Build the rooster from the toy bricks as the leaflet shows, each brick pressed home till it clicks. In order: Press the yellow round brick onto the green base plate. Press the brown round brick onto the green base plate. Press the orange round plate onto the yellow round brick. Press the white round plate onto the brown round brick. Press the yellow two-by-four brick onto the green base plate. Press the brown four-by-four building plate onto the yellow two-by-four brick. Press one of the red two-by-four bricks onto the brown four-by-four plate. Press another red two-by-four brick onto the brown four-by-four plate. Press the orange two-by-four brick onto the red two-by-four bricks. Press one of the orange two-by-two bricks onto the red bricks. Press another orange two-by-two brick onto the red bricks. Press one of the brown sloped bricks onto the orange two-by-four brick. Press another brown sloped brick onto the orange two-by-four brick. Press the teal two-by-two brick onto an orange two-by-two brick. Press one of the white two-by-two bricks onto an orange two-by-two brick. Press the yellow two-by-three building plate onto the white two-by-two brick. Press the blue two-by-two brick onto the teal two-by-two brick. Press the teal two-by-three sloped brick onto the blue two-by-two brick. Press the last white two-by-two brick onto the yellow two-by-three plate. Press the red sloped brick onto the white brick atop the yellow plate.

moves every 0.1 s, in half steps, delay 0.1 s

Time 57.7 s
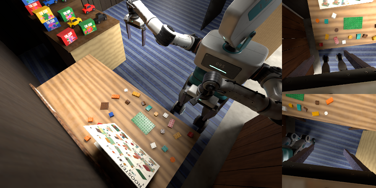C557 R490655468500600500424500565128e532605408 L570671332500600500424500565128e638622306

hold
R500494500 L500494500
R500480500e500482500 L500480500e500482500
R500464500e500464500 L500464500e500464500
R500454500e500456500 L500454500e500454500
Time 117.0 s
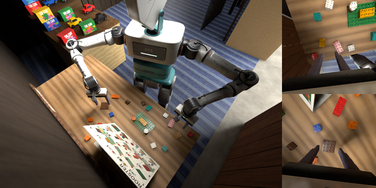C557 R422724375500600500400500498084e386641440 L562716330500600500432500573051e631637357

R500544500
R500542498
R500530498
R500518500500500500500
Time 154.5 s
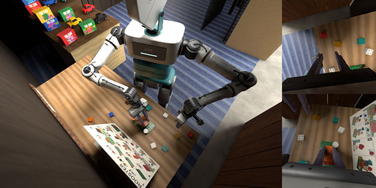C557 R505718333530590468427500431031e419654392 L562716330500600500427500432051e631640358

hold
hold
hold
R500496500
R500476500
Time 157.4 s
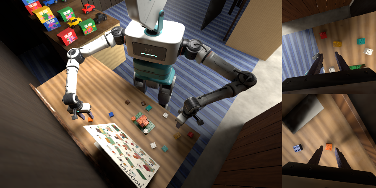C557 R400722345500600500400500495052e393644419 L562716330500600500427500432051e631640358

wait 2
R501522498500498500500
R501544498500496500500
R500544500500496500500
R500530500
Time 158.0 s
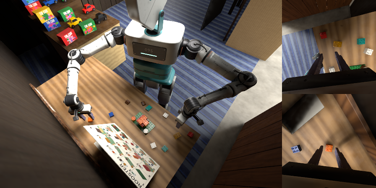C557 R401727345500600500400500493052e394646418 L562716330500600500427500432051e631640358

R500516498
R500510500500500500460
R500506500500500500460
R500502500500500500460
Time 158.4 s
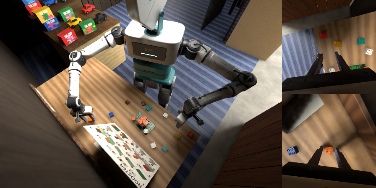C557 R401732345500600500400500492052e395648418 L562716330500600500427500432051e631640358

R500500500500500500461
hold
hold
R500496500
R506478499500498500500
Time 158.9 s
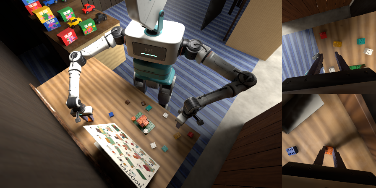C557 R401732345500600500400500492031e395648418 L562716330500600500427500432051e631640358

R516458500500494500500e494476501
R550448502500486500500
R586450499500480500500
R609462499500476500500
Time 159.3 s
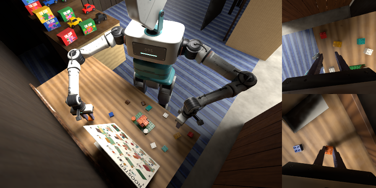C557 R406724345500600500401500487031e394644418 L562716330500600500427500432051e631640358

R617472499502476500500
R619480499502476500500e523492459
R619480499500476500500
R620480500500476498500
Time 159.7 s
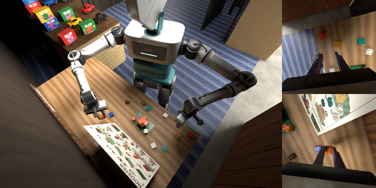C557 R431718345499600500405499469031e398643411 L562716330500600500427500432051e631640358

R620480500501476498500
R619482499502476500500
R621482498500474500500
R621486498500474498500e560494443
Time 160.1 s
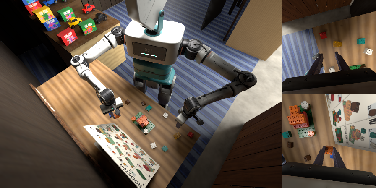C557 R457713345499600500412500452031e407643400 L562716330500600500427500432051e631640358

R617492499500476498500e568492443
R609498499500478500500
R597502500500480500500
R568504499500486498500
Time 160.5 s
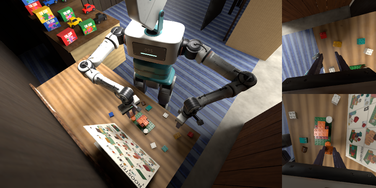C557 R483711344499600500423500437031e422642387 L562716330500600500427500432051e631640358

R541502500500492498500
R518502499
hold
hold
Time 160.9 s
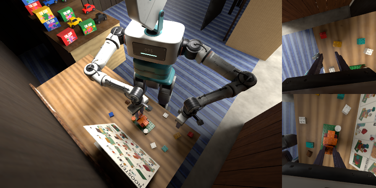C557 R494712344500600500427500431031e430643383 L562716330500600500427500432051e631640358

hold
hold
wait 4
R500510500
R500522500
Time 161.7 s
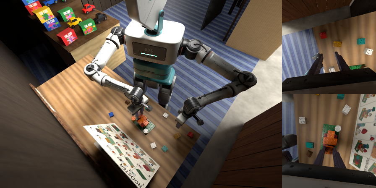C557 R494712344500600500427500431031e429643383 L562716330500600500427500432051e631640358

R500524500
R501518498
R503516497
R502516500
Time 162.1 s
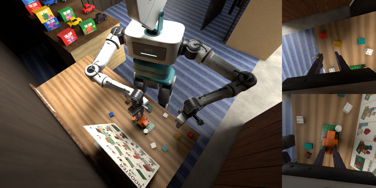C557 R494717344500600500427500431031e430645383 L562716330500600500427500432051e631640358

R500514500
R498512500
R498512500
R498512500
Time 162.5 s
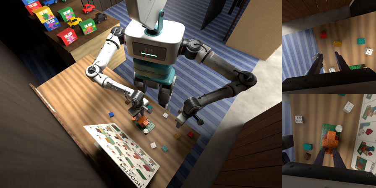C557 R494719344500600500427500431031e430647384 L562716330500600500427500432051e631640358

R498510500
hold
hold
R498506500
R500502500500500500521
R500500500
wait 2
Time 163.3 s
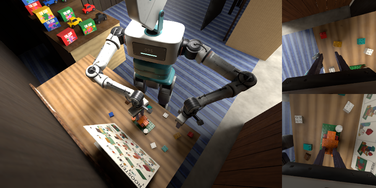C557 R494719344500600500427500431038e430647384 L562716330500600500427500432051e631640358

R500496500
R500478500
R499460502500502500500
R491462513500512500500
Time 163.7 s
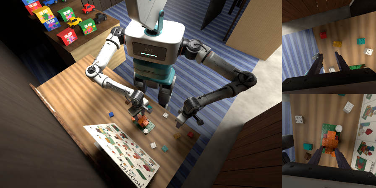C557 R494717344500600500427500431052e430646384 L562716330500600500427500432051e631640358

R482474525500526500500
R468494543500546500500e456496523
R461512557500562500500
R458520562502568500500
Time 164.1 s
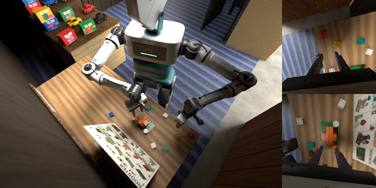C557 R490712350500600499415500447052e424644386 L562716330500600500427500432051e631640358

R458520560502568500500
R458522560502570500500
R458522562502570500500
R458520562502568500500e457514548
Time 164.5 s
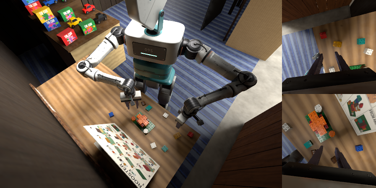C557 R480716363500600499400500497052e412648396 L562716330500600500427500432051e631640358

R458520560500568502500e457510550
R460518555500564502500
R467516550502554500500
R476512535502538500500
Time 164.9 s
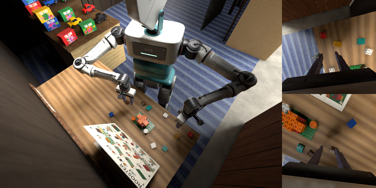C557 R472720375500600499409500541052e403651407 L562716330500600500427500432051e631640358

R485508520502524500500
R494504510500512500500
hold
hold
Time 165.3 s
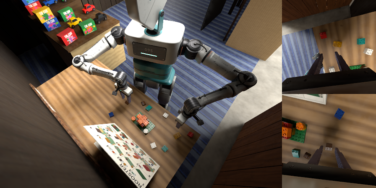C557 R468722382501600500423501563052e399653413 L562716330500600500427500432051e631640358

hold
hold
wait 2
R500522500
R500542498
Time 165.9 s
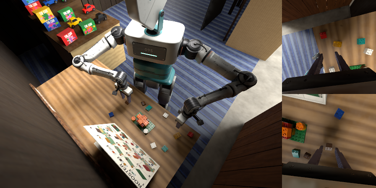C557 R468722382500600500423501563052e399653413 L562716330500600500427500432051e631640358

R500542498
R500530498500500500500
R500518500
R500510500500500500460
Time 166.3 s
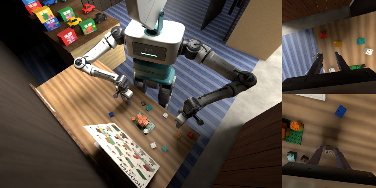C557 R467730381500600500423500563052e400657414 L562716330500600500427500432051e631640358

R500504500500500500460
R500502500500500500460
hold
hold
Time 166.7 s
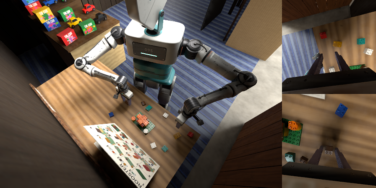C557 R468732381500600500423500563052e400657414 L562716330500600500427500432051e631640358

R500500500500500500467
R500496500
R503474495
R509448485500502500500
